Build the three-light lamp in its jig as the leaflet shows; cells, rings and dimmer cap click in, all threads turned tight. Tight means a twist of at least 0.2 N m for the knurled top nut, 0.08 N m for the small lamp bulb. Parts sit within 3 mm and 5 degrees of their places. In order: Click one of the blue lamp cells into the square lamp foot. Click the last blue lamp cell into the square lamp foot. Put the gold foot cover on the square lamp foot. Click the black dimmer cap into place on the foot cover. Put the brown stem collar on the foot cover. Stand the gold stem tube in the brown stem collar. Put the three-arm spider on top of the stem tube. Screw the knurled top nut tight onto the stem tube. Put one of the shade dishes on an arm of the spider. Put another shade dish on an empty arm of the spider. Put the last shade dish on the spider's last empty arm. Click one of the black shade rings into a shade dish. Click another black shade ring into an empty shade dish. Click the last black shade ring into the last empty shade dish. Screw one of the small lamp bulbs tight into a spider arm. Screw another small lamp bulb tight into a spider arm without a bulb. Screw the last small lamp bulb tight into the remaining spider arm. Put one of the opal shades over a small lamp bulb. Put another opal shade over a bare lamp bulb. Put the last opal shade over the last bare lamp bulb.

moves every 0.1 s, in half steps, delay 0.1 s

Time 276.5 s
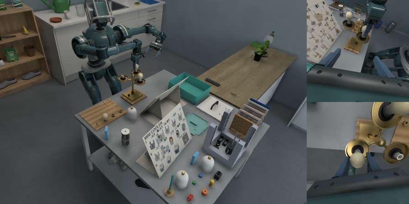C539 R483735647500600500468500405049e425683600 L512724684459558429414500550099e498702787

R500502502502390500500e502512498
R500500500502418500500
R500500500500464500500
R500500500500492500500
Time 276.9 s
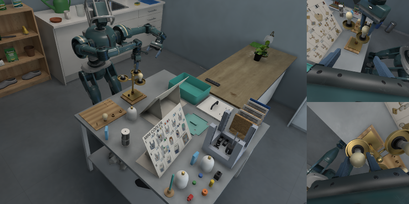C539 R483735647500600500535500406049e425685600 L511723684459558429414500550099e498702787

hold
R500500500500500500488
hold
hold
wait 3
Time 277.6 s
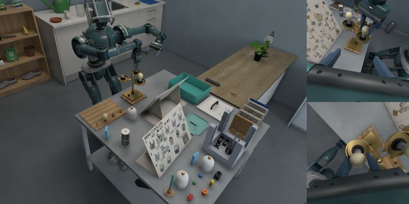C539 R483735647500600500536500407048e425686600 L512723684459558429414500550099e498702787

R500500500500502500500
R500500500500532500500
R500500500500578500500e496490500
R500500500498606500500
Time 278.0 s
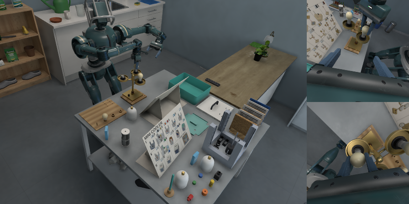C539 R482735647500600500533500405040e425686600 L512723684459558429414500550099e498702787

R500500500498612500500
R500500500498614500500e496482502
R500500500496614500500
R500502498496614502500
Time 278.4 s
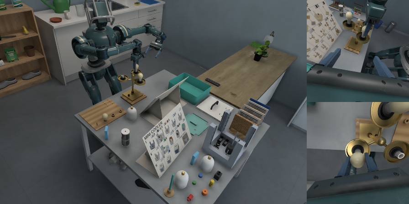C539 R483735647500600501446501416040e425682600 L512723684459558429414500550099e498702787

R500502500498612502500e497480506
R500502500498616502500
R500502500496616502500
R500502500496614502500e499482508
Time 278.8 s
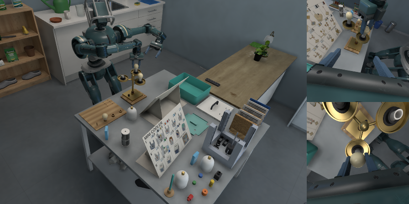C539 R483735647500600501401500488040e424678601 L511723684459558429414500550099e498702787

R500502500498614502500
R500502500498614500500e495476507
R500502500498614500500
R500502500498614502500e495476509
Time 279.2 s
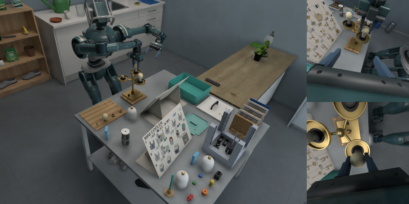C539 R483735647500600500427500569040e423674602 L511723684459558429414500550099e498702787

R500502498498614502500
R500502498496614500500e496474514
R500502498496616500500
R500502498496616500500e496472518
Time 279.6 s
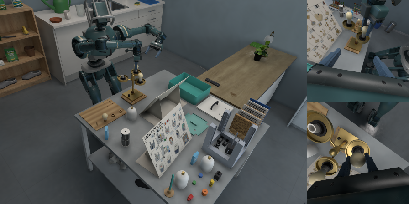C539 R483735647500600500505500600040e423669605 L511723684459558429414500550099e498702787

R498502498496614502500
R498502498496616502500e495470522
R498502498496614502500
R498502498498586500500
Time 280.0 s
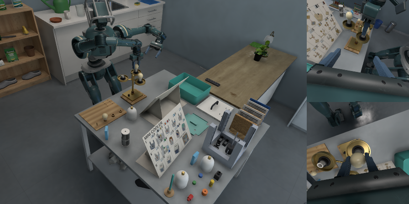C539 R483735647500600500580500560041e421663608 L512723684459558429414500550099e498702787

R498502496498542500500
hold
hold
R500500498500500500516
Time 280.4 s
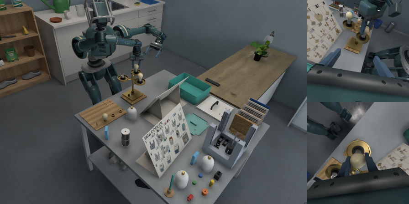C539 R483735647501600500597499525040e421660610 L512723684459558429414500550099e498702787

R500500500
R500496502
R500488502
R502470500e493484507
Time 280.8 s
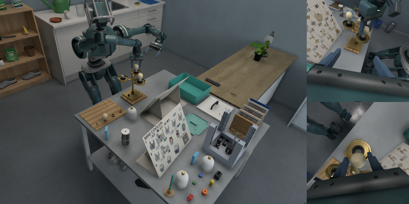C539 R483735647501600501597499525056e421660610 L511723684459558429414500550099e498702787

R499454494500498500500
R486450468500488500500
R473454438500476500500
R462472417502466500500e446496443
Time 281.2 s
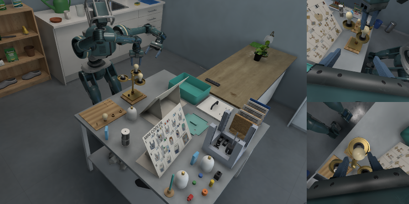C539 R481726644501600500596499529056e417657609 L512723684459558429414500550099e498702787

R457492408502458500500
R455500406500452500500
R457500406500450502500
R457500404500446502500e440522449
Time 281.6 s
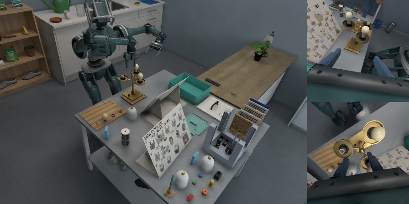C539 R472723625501600501582499557056e404659595 L512723684459558429414500550099e498702787

R457502402502442500500e437524452
R457506404502440500500e439528456
R457514408500438500500e444532461
R458532410500436500500e448540464
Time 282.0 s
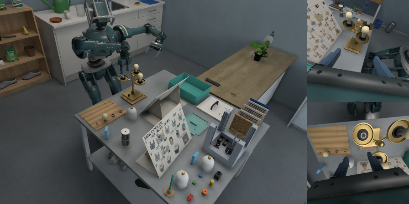C539 R462723603500600501551499586056e390664584 L511723684459558429414500550099e498702787

R462546417500436500500e453542468
R465558423500436500500e461544473
R466566428500438500500e464544478
R466570430500438500500e466546480
